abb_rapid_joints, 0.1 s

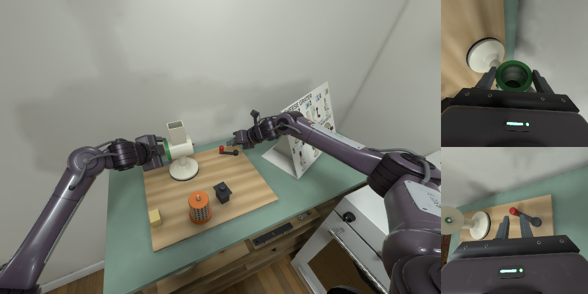R joints 63 55 -67 79 -42 2 -76, 686 -254 94, 59 45 -67, 17 -88 -44, 22. L joints 44 22 -34 89 -52 -41 0, 668 23 143, 64 -45 -62, 71 6 70, 78. Torso joints 779. Base. Camera 138 -27 597, 71 -23 -66, -30 -95 0
T_ROB_R: MoveAbsJ [63.4,55.4,-66.9,79.2,-42.4,2.1,-75.9], vmax, fine, tool0;
T_ROB_R: g_MoveTo 22.1;
T_ROB_L: MoveAbsJ [43.8,21.7,-33.9,89.1,-52.2,-40.8,-0.5], vmax, fine, tool0;
T_ROB_L: g_MoveTo 77.8;
Set_torso [778.8];
Set_base [0.0,0.0,0.0];

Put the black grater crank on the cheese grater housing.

T_ROB_R: MoveAbsJ [66.9,57.2,-70.7,81.7,-46.0,-2.9,-84.9], vmax, fine, tool0;
T_ROB_R: g_MoveTo 50.1;
T_ROB_L: MoveAbsJ [43.7,21.7,-33.8,89.2,-52.4,-40.8,-0.3], vmax, fine, tool0;
T_ROB_L: g_MoveTo 67.8;
Set_base [-0.1,-0.1,0.0];
